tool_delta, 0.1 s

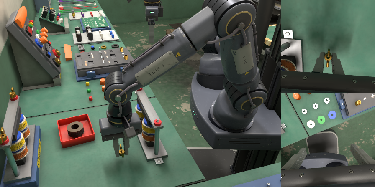R 43 370 1017, 0 100 0, 2 0 100, 110. L -57 565 550, 0 100 0, -96 0 -28, 17. Base. Camera 604, 0 55 84, 100 0 0

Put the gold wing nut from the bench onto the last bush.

R500500500500500500500 L502492453500500505483 B500500500
